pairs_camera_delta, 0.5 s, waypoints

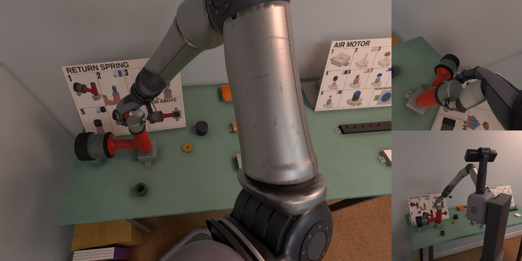R -196 -26 608, 0 55 84, -100 -3 2, 39, tips 13 11 104, 20 63 105, 5 64 105, -8 36 48. Base. Head -37 57. Camera 715, 0 -55 -84

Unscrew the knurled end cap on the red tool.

position x=+2 y=-3 z=+1 rotation rx=-0.4 ry=-34.3 rz=-52.8 grip=-15 thumb thumb_x=-1 thumb_y=+13 thumb_z=-2 index index_x=+0 index_y=-5 index_z=-1 middle middle_x=+0 middle_y=-5 middle_z=-1 ring ring_x=+0 ring_y=+0 ring_z=-1 | base forward=+0 left=+0 turn_left=+0.0 | head pan=+0.1 tilt=-0.1
